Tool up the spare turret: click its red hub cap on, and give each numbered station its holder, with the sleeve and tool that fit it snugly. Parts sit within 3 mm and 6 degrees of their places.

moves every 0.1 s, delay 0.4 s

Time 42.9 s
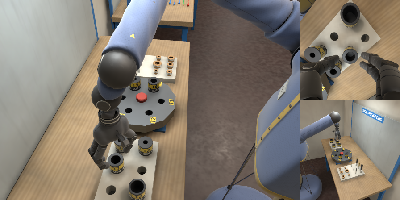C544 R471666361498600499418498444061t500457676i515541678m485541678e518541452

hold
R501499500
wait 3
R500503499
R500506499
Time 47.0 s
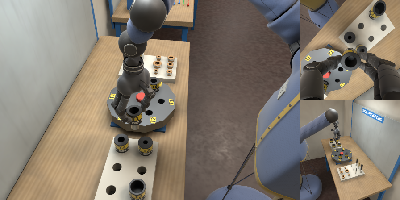C544 R490645395498600498418497443044t500466676i515533678m485533678e541526488

R526503545e531507540
R525504544e531508538
R523505541e531508535
R520506535e528509530
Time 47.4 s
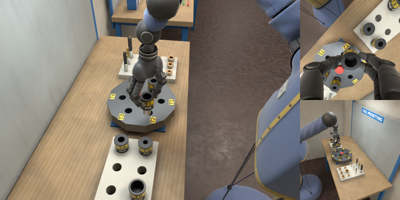C544 R501648415498600498418497443044t500466676i515533678m485533678e554528506

R516505527e522509524
R511506516e512508515
R506507508e504507507
R502504502e501506504
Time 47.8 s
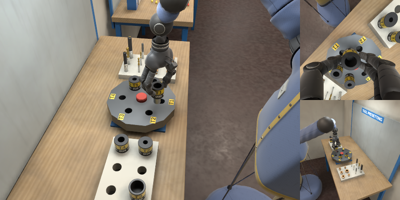C544 R511651433498600498418497443044t500466676i515533678m485533678e566531521

R501500500e501504503
R501497499e501502502
Re501501501
hold
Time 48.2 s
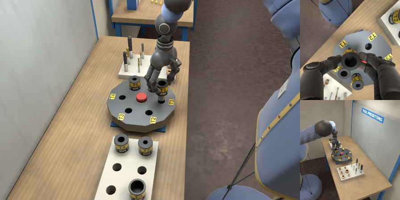C544 R513655438499600498418498443044t500466676i515533678m485533678e569534525

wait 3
R501496498
hold
hold
R500496498
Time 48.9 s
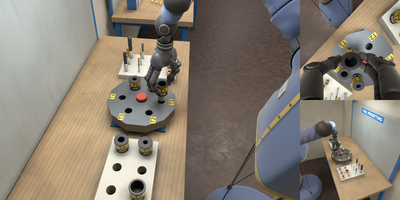C544 R514656438499600499418498443044t500466676i515533678m485533678e569534525

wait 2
R501500499
R501503499
R501505498
R500504498
R501505499
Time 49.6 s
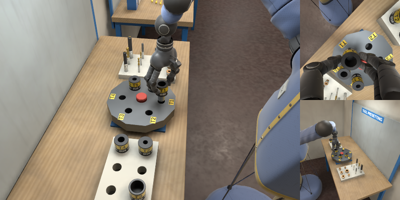C544 R513656438499600499418498443044t500466676i515533678m485533678e569534525

R501506499
R501509499e497507501
R500510499e496507501
R501511498500500501500e496510502
